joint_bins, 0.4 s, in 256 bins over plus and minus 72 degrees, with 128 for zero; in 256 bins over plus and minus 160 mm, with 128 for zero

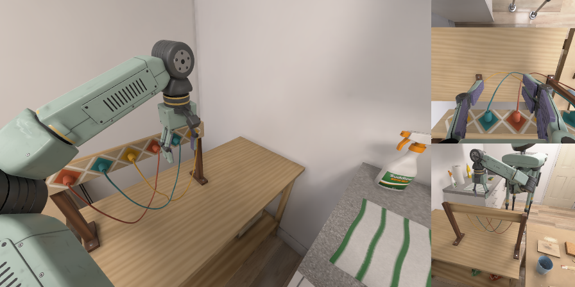R joints -41 114 61 99 65 111 95, 647 -109 1095, 8 2 -100, -28 96 -1, 75. Torso joints 607. Base. Camera 238 -37 1360, 78 -35 -51, -41 -91 0

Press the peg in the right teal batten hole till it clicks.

125 129 124 134 126 128 124 177 128 128 128 128
